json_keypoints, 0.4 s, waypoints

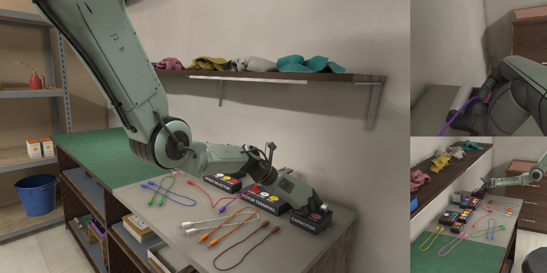R 685 -322 66, 64 -27 -72, -41 -91 -2, 0, tips 23 45 128, 24 69 130, 8 52 87, -13 49 76. Base. Camera -123 -340 468, 87 42 -25, 44 -90 3
{"arm": {"points": [608.6, -289.2, 152.4, 689.5, -312.6, 66.3, 681.2, -330.8, 65.8], "thumb": [23.3, 44.7, 127.8], "index": [24.5, 68.6, 130.3], "middle": [8.0, 52.2, 86.8], "ring": [-13.4, 48.6, 76.0]}, "base": [0.0, 0.0, 0.000]}

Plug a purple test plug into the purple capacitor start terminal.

{"arm": {"points": [554.9, -274.6, 167.1, 651.1, -294.4, 96.2, 640.0, -324.5, 96.8], "thumb": [21.5, 34.6, 129.1], "index": [22.9, 77.5, 130.1], "middle": [8.0, 52.2, 89.7], "ring": [-13.4, 48.2, 78.7]}, "base": [0.1, 0.0, 0.000]}
